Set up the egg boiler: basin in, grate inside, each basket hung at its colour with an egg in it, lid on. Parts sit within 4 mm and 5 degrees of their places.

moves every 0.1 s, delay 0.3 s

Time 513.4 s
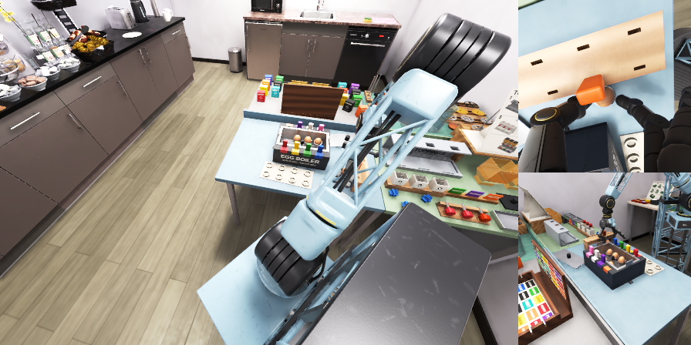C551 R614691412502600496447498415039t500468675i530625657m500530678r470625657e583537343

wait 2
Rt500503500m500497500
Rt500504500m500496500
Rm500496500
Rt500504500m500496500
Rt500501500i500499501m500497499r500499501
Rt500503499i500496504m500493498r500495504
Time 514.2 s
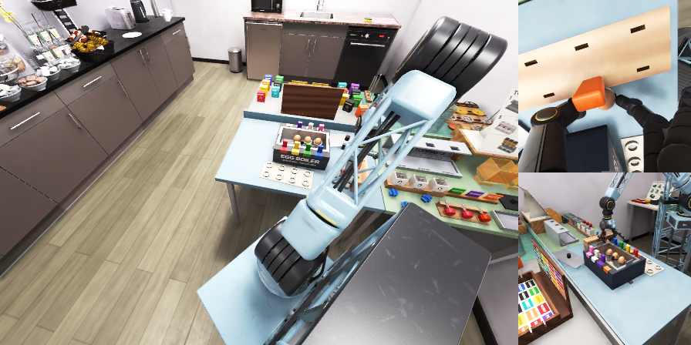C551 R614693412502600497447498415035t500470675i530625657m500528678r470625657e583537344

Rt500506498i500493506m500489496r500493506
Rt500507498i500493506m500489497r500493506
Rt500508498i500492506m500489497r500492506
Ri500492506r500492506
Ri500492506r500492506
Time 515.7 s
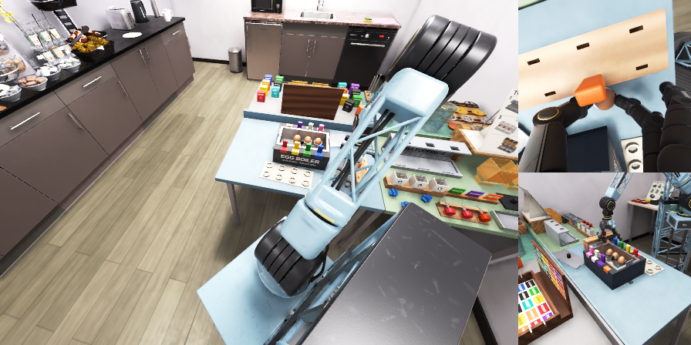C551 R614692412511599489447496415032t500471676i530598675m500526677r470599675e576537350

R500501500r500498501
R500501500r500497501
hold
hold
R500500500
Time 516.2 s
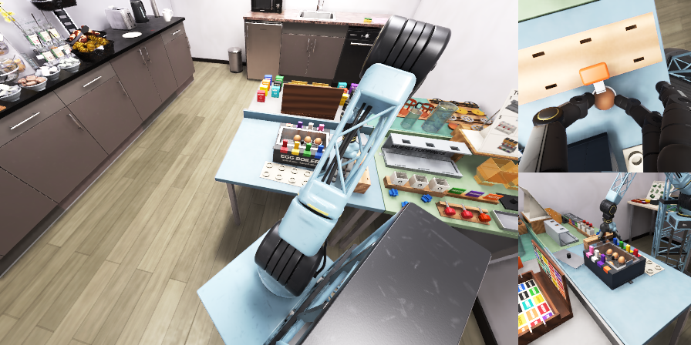C551 R613692413519596481446494416032t500471676i530595676m500526677r470597675e571538357

hold
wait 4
R500500500500499500500
R500500500500498500500
R500501500500496500500
R500501500500496500500
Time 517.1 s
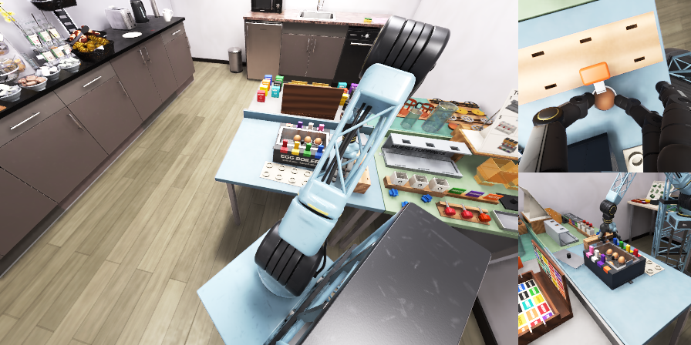C551 R613693413519596481446494416032t500471676i530595676m500526677r470595676e571538357

R500500500500496500500
R500500499500496500500
R500500499500497500500
hold
hold
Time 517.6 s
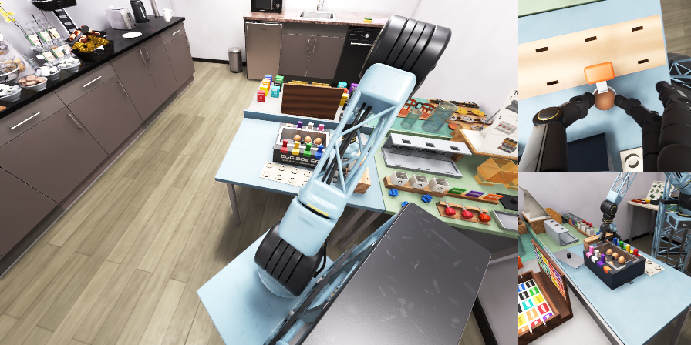C551 R613693413520596482453494412031t500471675i530595676m500526677r470595676e571538356

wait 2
R500501500501501501500
R500501500501503502500
R500501499500505501500
R500501500500505500500
R500501500500503500500
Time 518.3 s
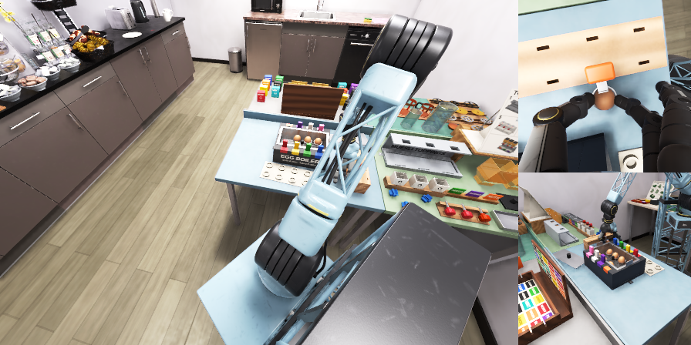C551 R613693413519597483453494412031t500471675i530595676m500526677r470595676e572538355

hold
hold
hold
hold
hold
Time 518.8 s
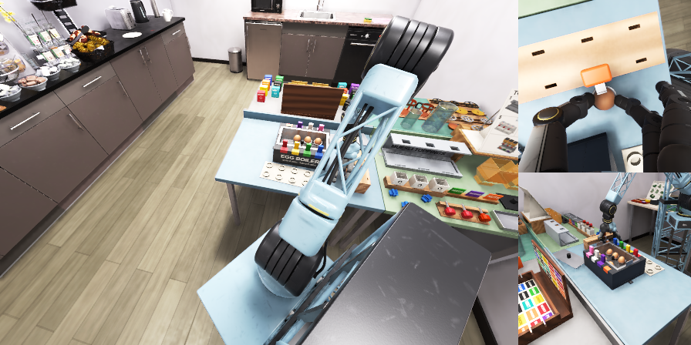C551 R613693413518597482448494415031t500471675i530595676m500526677r470595676e572538356

hold
R500500500
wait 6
Rt500504499m500495499
Rt500499500m500499500
Rm500501500
Rt500499500
Rt500499500m500501500
Rt500499500m500501500
Rt500497500m500503500
Rt500497500
hold
Rt500499500i500514492r500514492
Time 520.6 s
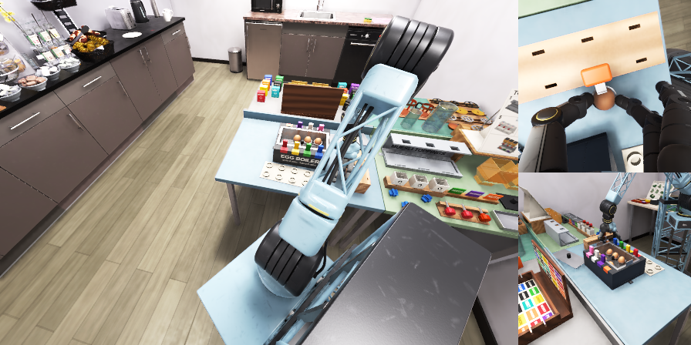C551 R613693413518597482448494415038t500468676i530595676m500529678r470595676e572538356

Ri500519489m500501500r500517491
Ri500520488r500517490
Ri500517488r500515490
Ri500512491r500513490
Rr500511492
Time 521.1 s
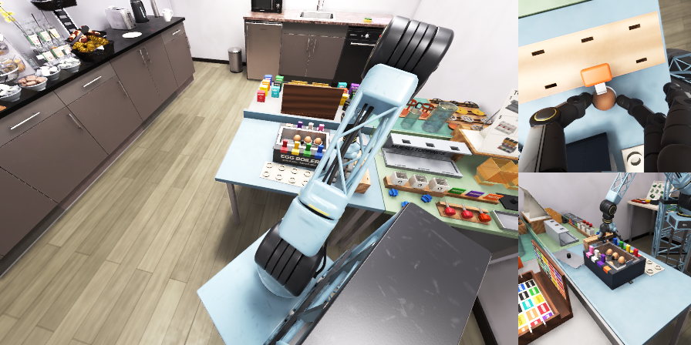C551 R613693413518597482448494415041t500467676i530612667m500531678r470610668e572538356

Ri500504496
Rr500503497
R500496500i500501499
R500488500i500505496
R500478500501503501500i500505496
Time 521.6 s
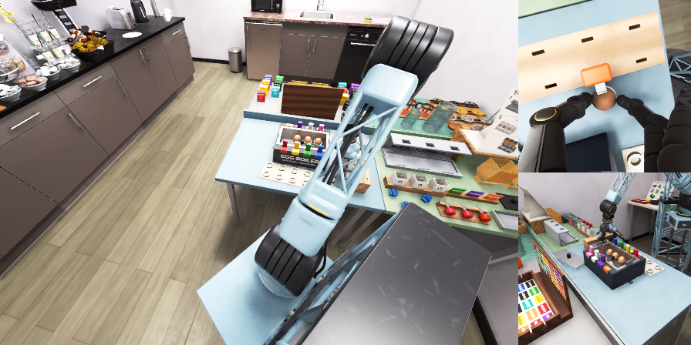C551 R613693413518597482448494415041t500467676i530622660m500531678r470624658e572538356

R500470499501507503500i500503497
R501459499503513505500
R502448499505521507500
R504447496507527509500i500503497
R508457494509530510500
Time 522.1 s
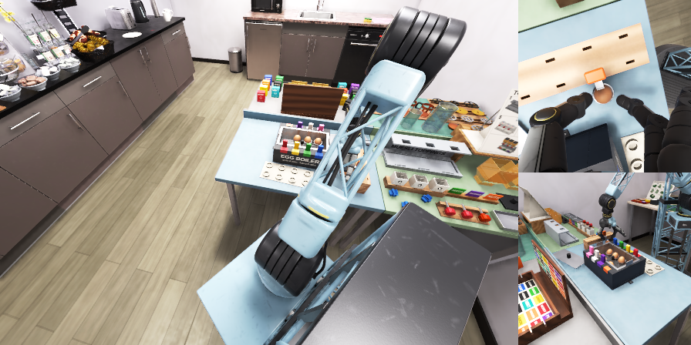C551 R613680413512598483439494421041t500467676i530623659m500531678r470624657e570532348

R511473491510531509500
R513486488511532508500
R514495486513532506500
R515499486514531505500
R513503486513530503500
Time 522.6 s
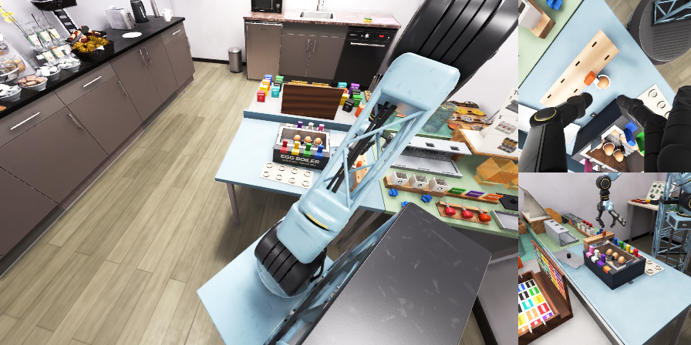C551 R618660409491600502406492468041t500467676i530622659m500531678r470624657e571524332

R512508488512528502500
R508512492510522500500
R504514495507515500500
R501512498504509500500
hold
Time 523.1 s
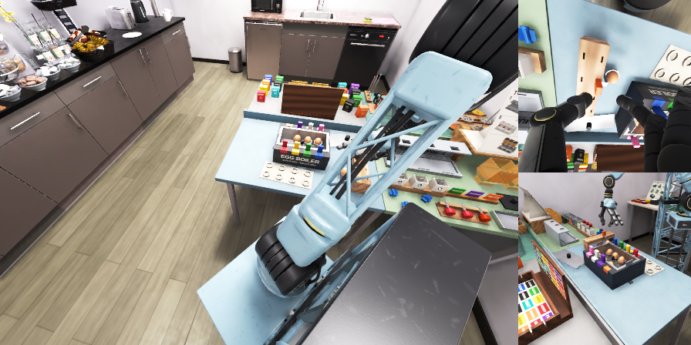C551 R624664404494596527402490515041t500467676i530622659m500531678r470624657e571520322

R500501499
hold
hold
hold
R501501502496500500500t500503500i500502498m500497500
R501503505491500502500t500507500m500494500
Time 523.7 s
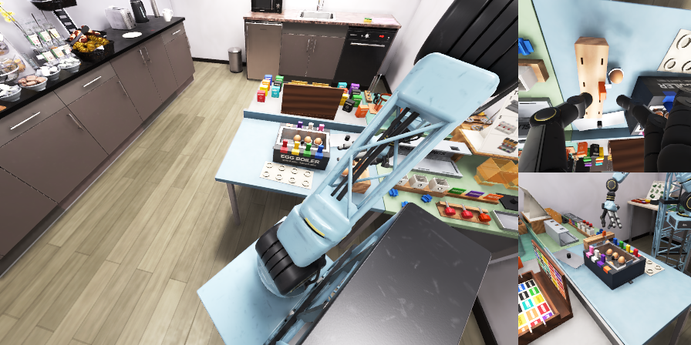C551 R624666404496596529403490520041t500467676i530622659m500531678r470624657e572520321

R501504509488500503500t500510500m500490500
R502504508488500503500t500502500m500497500r500499501
R502503507488500502500t500505499i500500499m500492498r500497503
R501504507487500502500t500501500i500504497m500499500r500501500
R501504508487499503500t500501500
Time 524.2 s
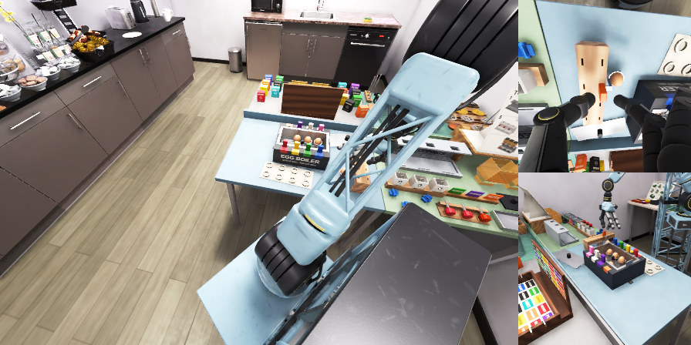C551 R625667406492599515403489521027t500474676i530621660m500524678r470624657e572524330

R502505508488500503500t500503499i500504496m500497499r500499501
R502508506490500502500t500502501i500504496m500499501r500499500
R500511505492500501500t500501500i500502498m500498500r500499501
R500513502495500501500t500504499i500502499m500494499r500497503
R500514501t500501500i500504496m500500501r500501499
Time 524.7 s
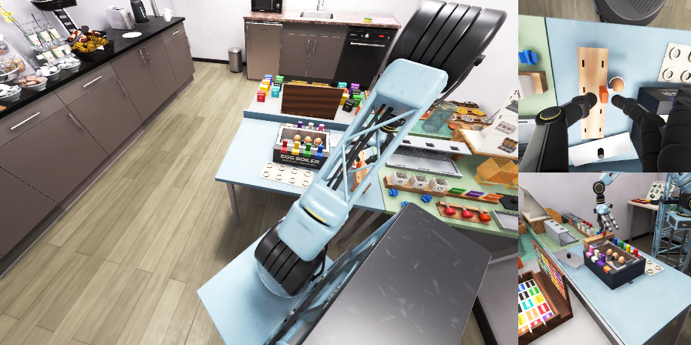C551 R626671410487599492403490523021t500476675i530620661m500521677r470623658e575532344

R500509499i500504496m500501501r500501499
Rm500503501
R500499500r500505496
hold
Rr500502498
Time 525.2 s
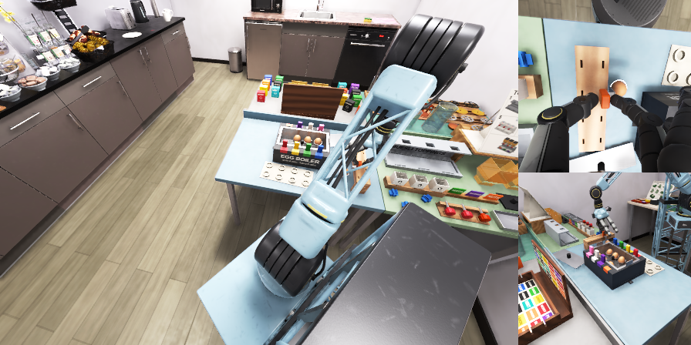C551 R626675410486598488403489524020t500477676i530624657m500520678r470622660e577536348

hold
Rt500501500m500498500
R500500501t500504500m500495500
Rm500495500
Rt500504500m500495500
Rt500504500m500494500
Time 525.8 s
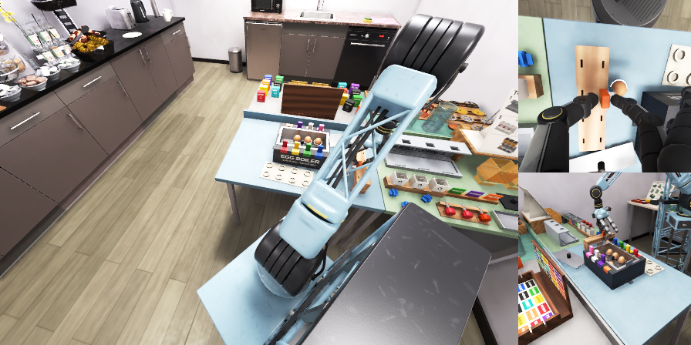C551 R626675410487598489403490524018t500478676i530624657m500519678r470625657e577536348

Rt500501500m500497499
Rt500502499i500495504m500495498r500495504
Ri500494505r500493506
Rt500504499i500493506m500494498r500493506
Ri500494505r500492506
Ri500494505
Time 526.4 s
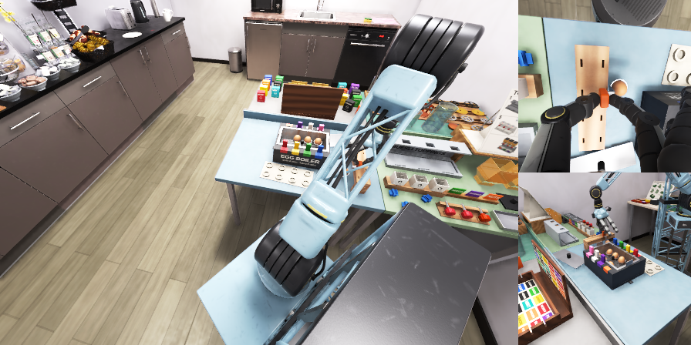C551 R626675410487598489403490524012t500480676i530622659m500516679r470622659e577536348

Ri500494505r500495503
Ri500495503m500494498r500496502
hold
hold
R500499500t500507498m500489496
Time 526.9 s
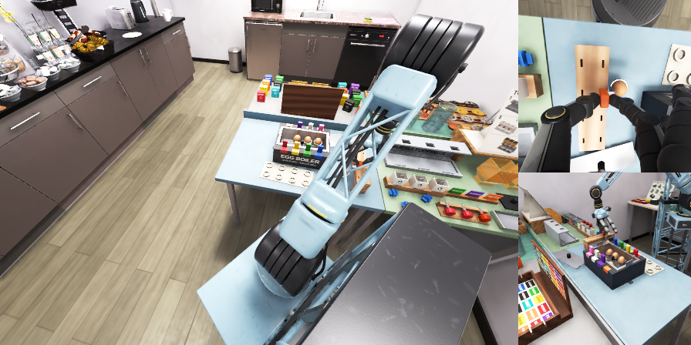C551 R626675410487598489403490524012t500481676i530613666m500516679r470613666e577536348

Rt500512495i500497502m500482492r500497502
R500498500t500515494i500494504m500477490r500496503
R500497500i500492505m500477489r500494504
R500495500i500492505r500493504
R499494500i500492505r500492504
R499492500i500492504m500477490r500492504
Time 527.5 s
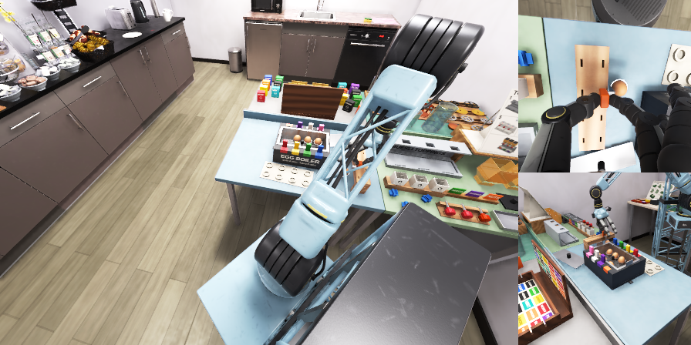C551 R626675410487598489403490524010t500482676i530607670m500515678r470608669e577536348

R499490500
R500488500i500497501r500495503
R500486500i500498501
R500485500
R500485500
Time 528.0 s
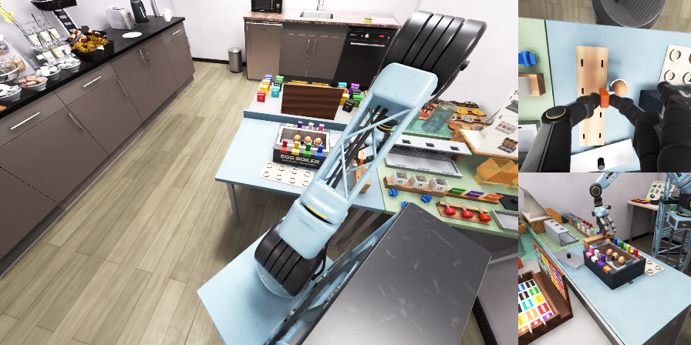C551 R625671410487598489403490524009t500482676i530596676m500515678r470598674e575534346

R500491500
R500497500
hold
hold
hold
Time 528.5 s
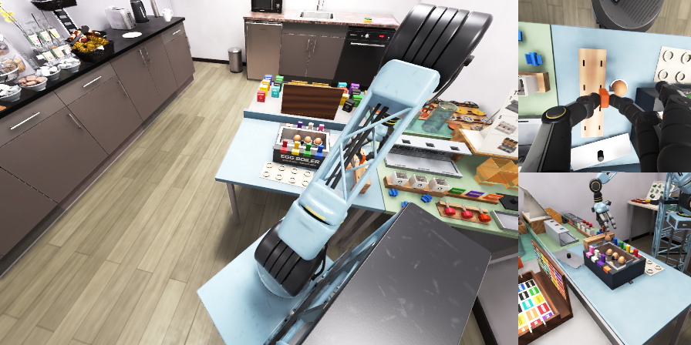C551 R626665411487598489403490524009t500482676i530595676m500515678r470595676e574532345

R497494503500498500500
R493486506500497500500
R488478510500496500500
R484472514500494500500
R480465519500492500500
R476458522500490500500
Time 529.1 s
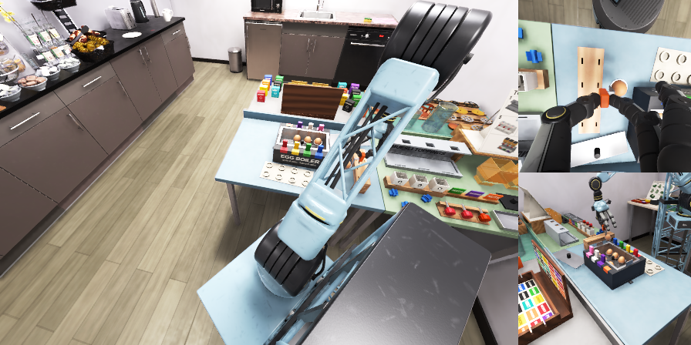C551 R623660413487598488403490520009t500482676i530595677m500515678r470595676e571530344

R471455526500487500500
R466457531500484500500
R461466537500480500500
R456476541500477500500
R453488544499473501500
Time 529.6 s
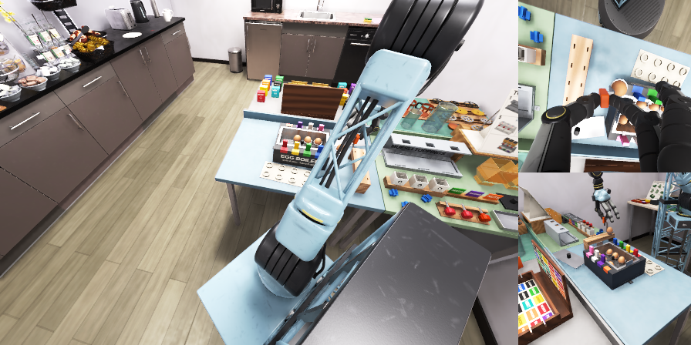C551 R607636428491599486401490494009t500482676i530595677m500515678r470595676e562525343

R452495545499471500500
R452499545500471500500
R451500544501471500500
R451500545501470500500
R452501545500470500500
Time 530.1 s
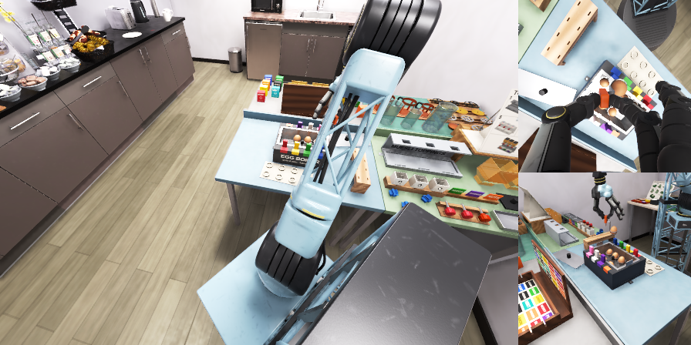C551 R584631449498598482414490451009t500482676i530595677m500515678r470595676e555530355

R452503544500471501500
R452506543501472501500
R455516541501475500500e490527531
R459528537501479500500e497532531
R470539529500485500500e505532526
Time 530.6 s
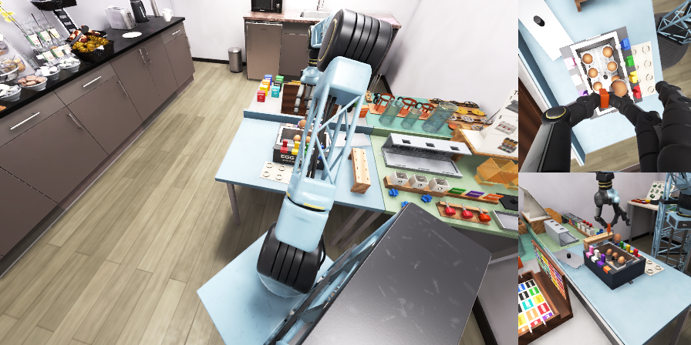C551 R556633475508598485457489410009t500482676i530595677m500515678r470595676e548541371

R481543519501491500500e508528521
R491541510501496500500e507520513
R498535504
R500526501
R501518500
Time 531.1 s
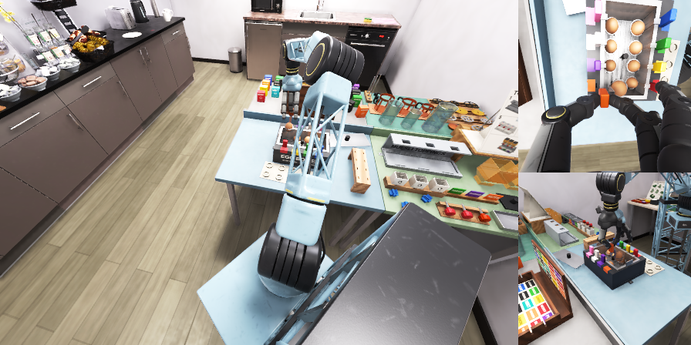C551 R544654487511598486477489403009t500482676i530595677m500515678r470595676e548557385

R501508500
R500502500
hold
hold
hold
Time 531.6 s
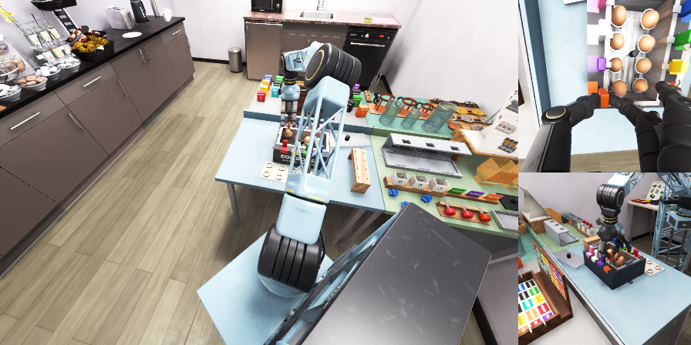C551 R544660487511598487476490403009t500482676i530595677m500515678r470595676e549559386

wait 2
R501502501
R502504503
R502506503
R501506501
R500503500
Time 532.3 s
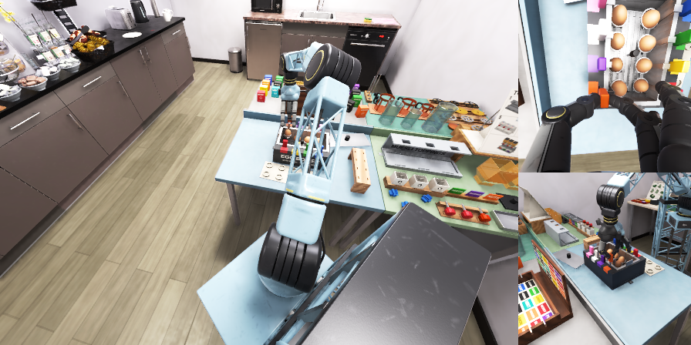C551 R544661488511599487476490403009t500482676i530595677m500515678r470595676e549560387

hold
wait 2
R500501500
R500502500
R500504500
R500504500
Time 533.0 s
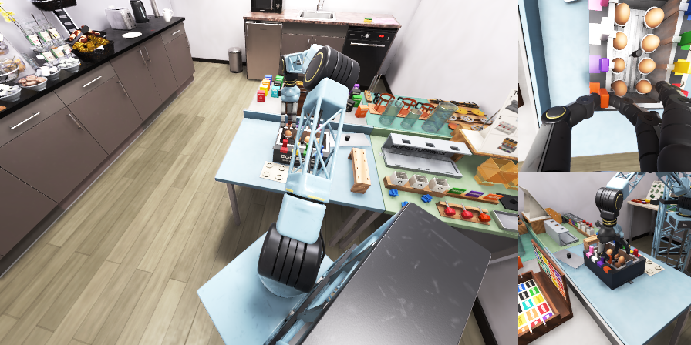C551 R545663488511599487476490403009t500482676i530595677m500515678r470595676e549561388

R500504500
R500504500
R500504500
R500504500
R500504499
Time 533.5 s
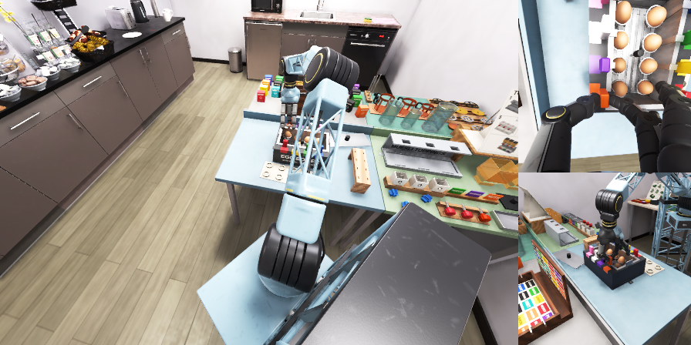C551 R545665488511598487476489403009t500482676i530595677m500515678r470595676e549562388

R500504499
R500504500
R500504500
R500503500
R500502499
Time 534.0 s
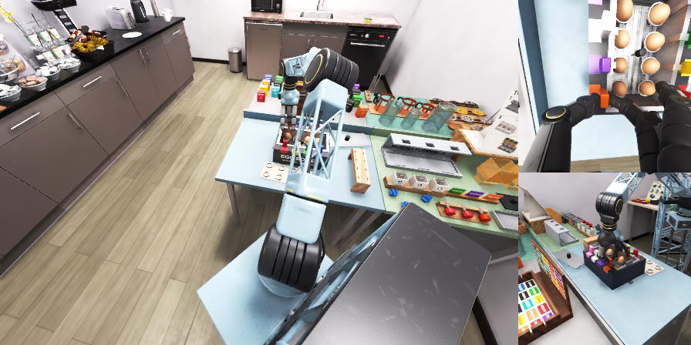C551 R545668488511599487476490403009t500482676i530595677m500515678r470595676e550563389

R500502500
hold
R500501500
hold
hold
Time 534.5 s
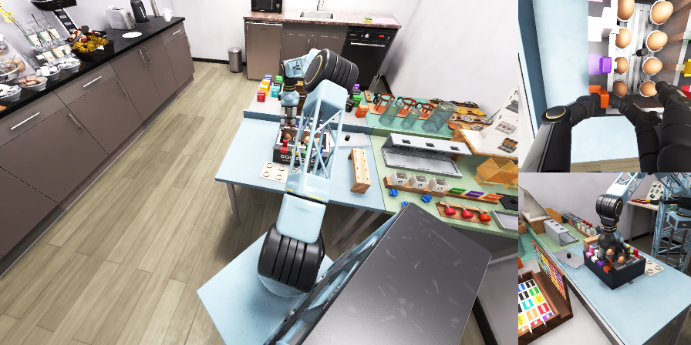C551 R545669489511599487476490403009t500482676i530595677m500515678r470595676e550564389

Rt500507497m500488495
Rt500499500m500499500
Rm500501500
hold
Rt500499500m500501500
hold
Rt500496500m500503500
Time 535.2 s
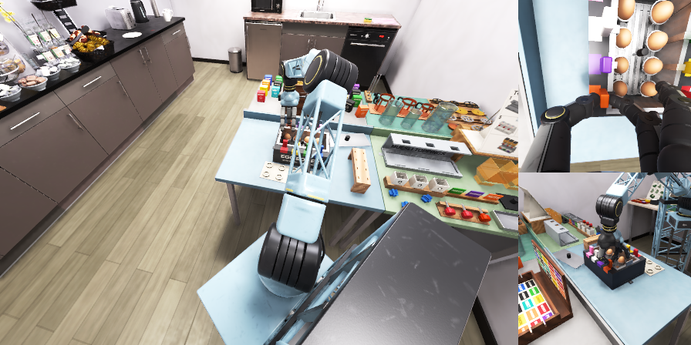C551 R545670488511598487476490403013t500481676i530595677m500517679r470595676e550564389

Rm500503499
hold
Rt500500499i500507497r500507497
Rt500501500i500517491m500501500r500517491
Ri500519489r500522486
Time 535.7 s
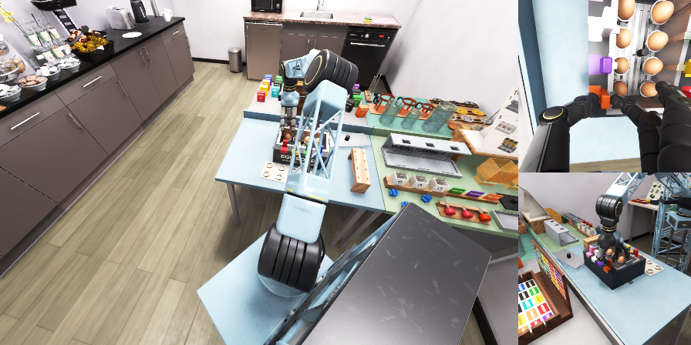C551 R545670488511598487476490403019t500477676i530595677m500520678r470595676e550564389

Rt500500501i500516490r500520487
Ri500512491r500514490
Ri500510491r500508493
R500495500t500499500i500505495r500504496
R500485499i500505496r500503497
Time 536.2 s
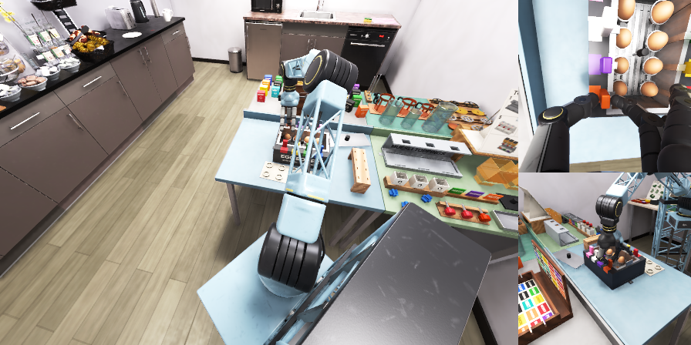C551 R545670488511598487476490403020t500477676i530617664m500520678r470620661e550564389

R502476496500505501500
R507473490500514500500r500505496
R512479484500524500500i500505496r500505496
R513489480500531500500
R514496479500534500500r500501499
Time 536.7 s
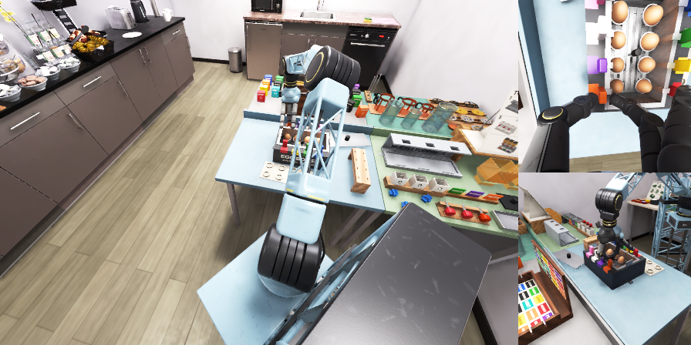C551 R546660486509599486463490408021t500477676i530622660m500520678r470623659e550559386

R514499479500535500500r500501499
R515499479500535501500
R515499479500535501500
R514500479499535500500
R514500479499535500500
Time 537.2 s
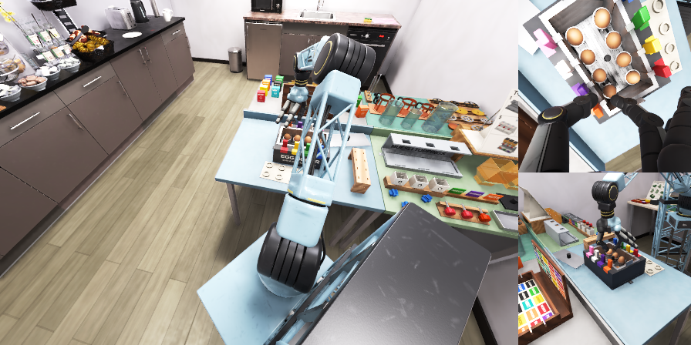C551 R554658474498599484415490449021t500477676i530624657m500521678r470623658e553550378

R515499479500535501500
R515499478500534501500
R514499478500534500500
R514500478500535500500
R514499478500535501500
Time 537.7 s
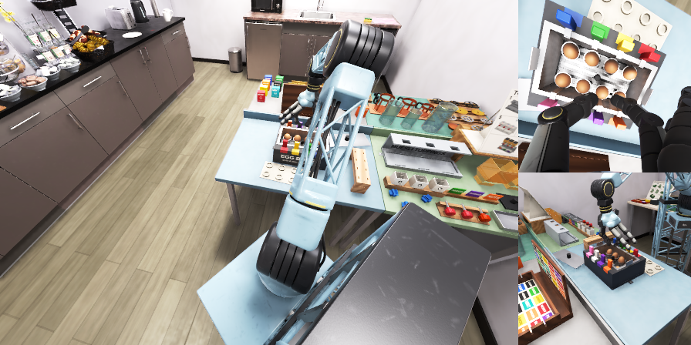C551 R561658464489599487401490506021t500477676i530624657m500521678r470623658e555541369

R514499478500535501500
R514500479499535500500
R514500478499535500500
R513499478500534500500e497485480
R514499478500534500500
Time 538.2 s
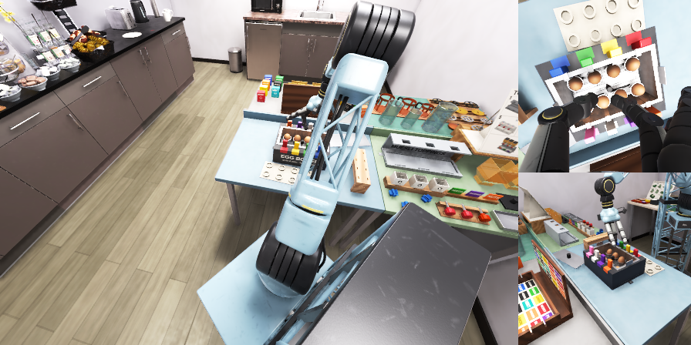C551 R568658453483599497426490566021t500477676i530624657m500521678r470623658e554532359

R514500478500535500500
R512500479500535500500
R512500479500533500500
R512503480500530500500
R510506483500525500500
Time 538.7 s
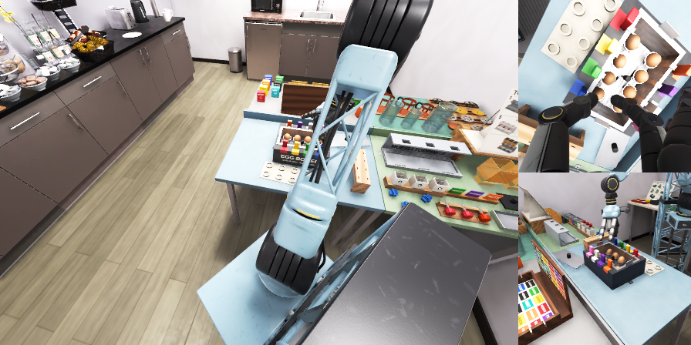C551 R576658441485599508482490598021t500477676i530624657m500521678r470623658e550524348

R507507488500518500500
R505506492500510500500
R502503497500504500500
hold
hold
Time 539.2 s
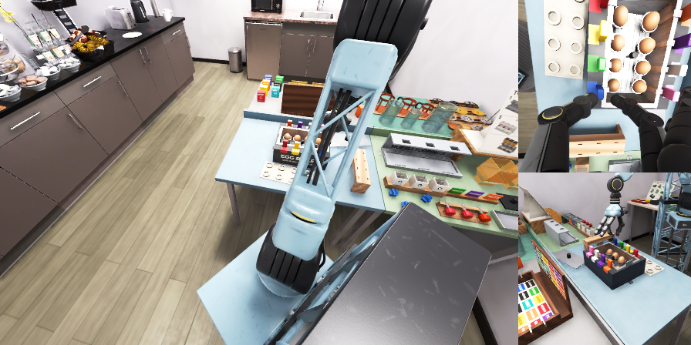C551 R581661433489598514524489597021t500477676i530624657m500521678r470623658e547521344

hold
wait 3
R499506499
R497512498
R498514498
R499513499
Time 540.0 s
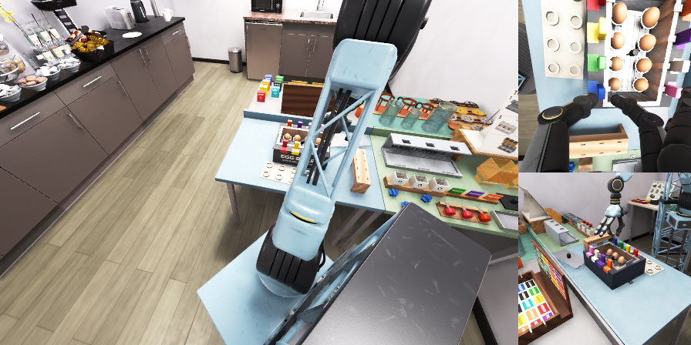C551 R581662433489598514524489597021t500477676i530624657m500521678r470623658e547521345

R500512499
R500510500
R499506500
hold
hold
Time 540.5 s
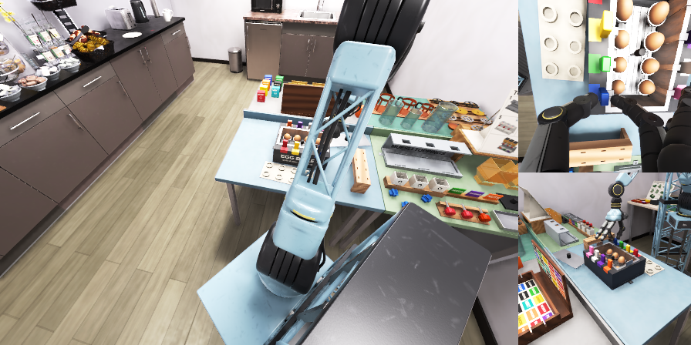C551 R580669433489598514524489597021t500477676i530624657m500521678r470623658e548523347

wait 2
Rt500504500m500497500
Rt500506500m500495500
hold
Rt500506500m500495500
Rt500502499m500498499r500501499
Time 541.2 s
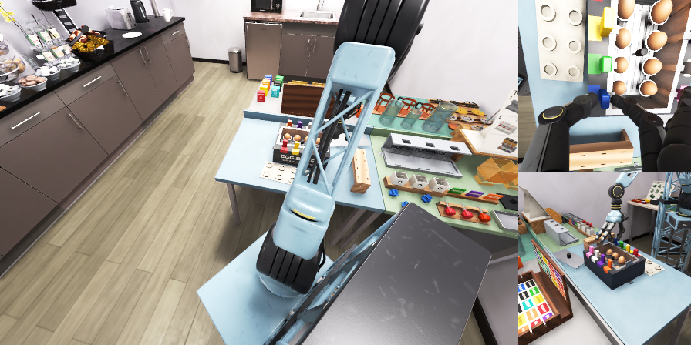C551 R580670433489598514524489597015t500480676i530624657m500518678r470623658e548523348

Rt500503498i500497503m500495498r500499501
Ri500495505r500497503
Rt500504499i500494505m500494498r500496504
Ri500495504r500496503
hold
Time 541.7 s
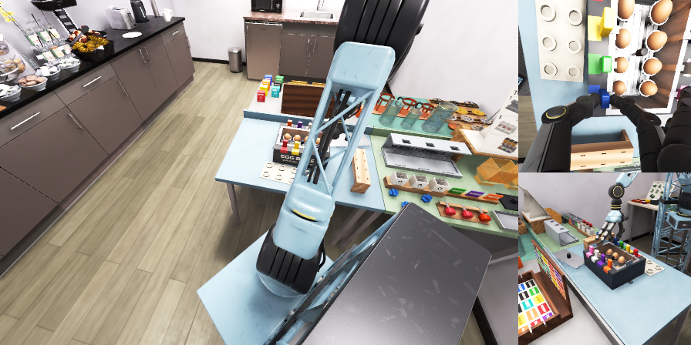C551 R580670433489598514524489597012t500481676i530621660m500517678r470621660e548523348

Ri500501499r500498501
Rt500507497m500489496
R500499500t500512495i500501499m500482493r500501499
Rt500515494i500499501m500477490r500501500
R500498500i500498502r500499500
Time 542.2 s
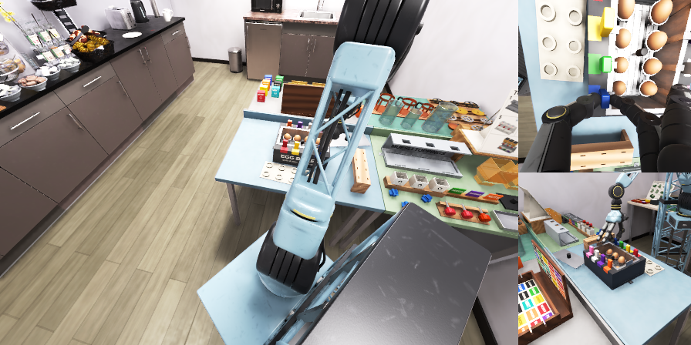C551 R580670433489598514524489597012t500482676i530614666m500517678r470612667e548523348

R500497500i500498502r500499501
R500495500i500497502r500495503
R500493500r500493504
R500492500i500498501r500495503
R500491500i500498501r500495503
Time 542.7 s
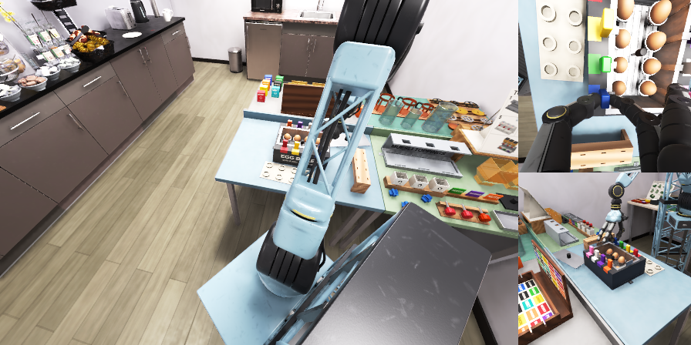C551 R580668433489598514524489597010t500483676i530609670m500516678r470608670e548523347

R500490500i500497501r500495503
R500489500i500496502r500496502
R500488501i500495503
R501487502i500494503r500499500
R501487503r500498501
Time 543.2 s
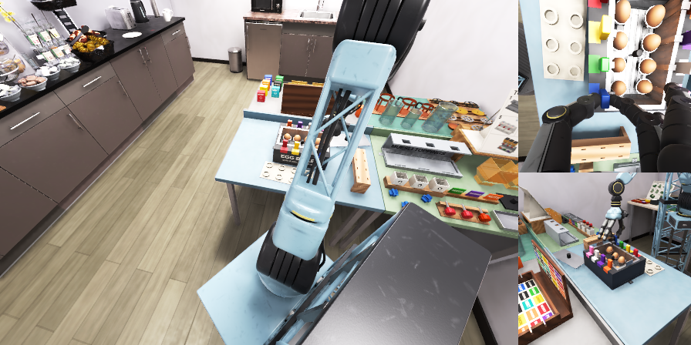C551 R580663433489598514524489597010t500483676i530604672m500516678r470600674e547521345

R500490502
Ri500496501r500497501
hold
Ri500496501
R500499500i500498501r500498501
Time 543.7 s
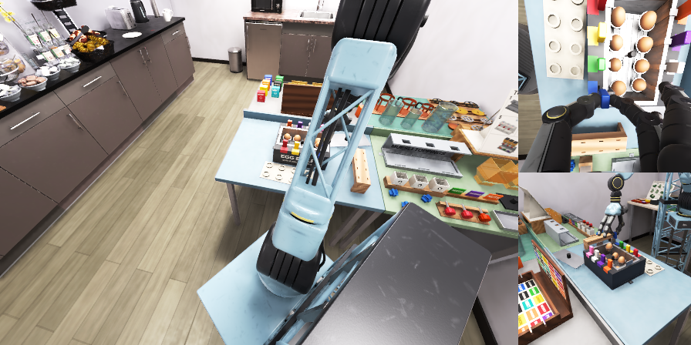C551 R580658434489598514524489597010t500483676i530596675m500516678r470597675e545520343

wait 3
R500492500
R500484500
R500475499500499500500
R502470498500497500500
R511467494500491500500
